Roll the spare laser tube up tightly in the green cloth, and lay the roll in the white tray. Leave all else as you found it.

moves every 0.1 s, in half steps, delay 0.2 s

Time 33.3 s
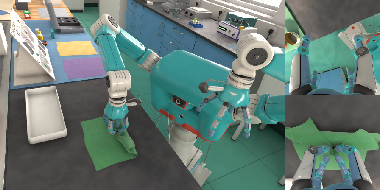C535 R492639387500600500465500406023t500482623i518500623m500518623r482500623e471566454 L568592354500600500424500566126t500573623i573500623m500427623r427500623e637560344

R577494536t500502500i497500500m500498500r502500500e523474504
R569516531t500505497i492500496m500492496r508500496e521486494
R551536524t500509495i487500492m500487492r513500492e515498486
R525550511t500499500i500500501m500500501r501500500e504510480
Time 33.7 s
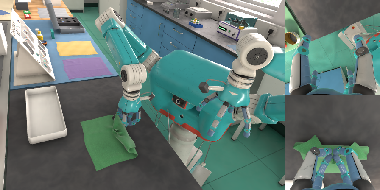C535 R505635393499600500465500406007t500489621i509500620m500509620r491500620e475560456 L568591354500600500424500566126t500573623i573500623m500427623r427500623e637559344

R506552502t500502500i496500499m500496499r504500499e497516479
R490534496t500497502i503500502m500502501r498500502e492516488
R477508490t500496503i506500503m500505503r494500503e489512498
R467486487e486508507
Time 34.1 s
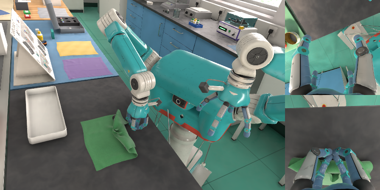C535 R511645396499600500465500406005t500490620i508500620m500508621r492500620e477561452 L568591354500600500424500566126t500573623i573500623m500427623r427500623e637559344

R461478484m500504502e486506509
R456476480e486506509
R453476480e486508507
R455476482e488508505
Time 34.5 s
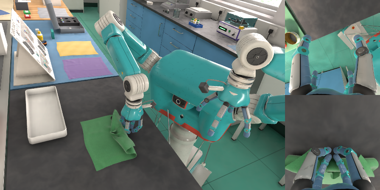C535 R505645393500600500465500406013t500486623i513500623m500513623r488500623e474563453 L568592354500600500424500566126t500573623i573500623m500427623r427500623e637560344

R458478481e490508502
R458486481e491510498
R458494481
R456498483
